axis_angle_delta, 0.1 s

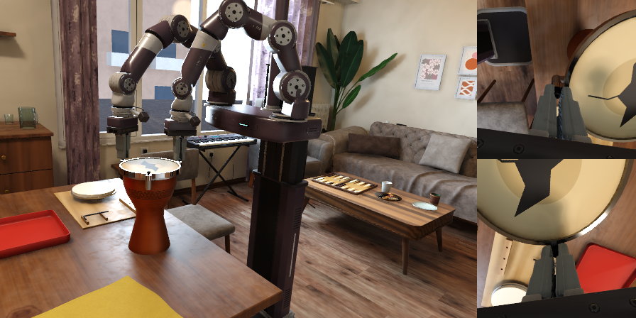R 514 -97 295, 1 1 -100, 86 52 1, 8. L 360 -8 293, 0 -1 -100, 98 -22 0, 8. Base. Camera 945 935 575, -65 -72 -24, -75 65 8

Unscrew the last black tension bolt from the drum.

right position: 0.0 0.0 0.0; rotation: -0.01 0.00 1.00 28.4; gripper: 0.0
left position: 0.0 0.0 0.0; rotation: 0.00 0.00 1.00 28.1; gripper: 0.0
base: 0.0 0.0 0.0
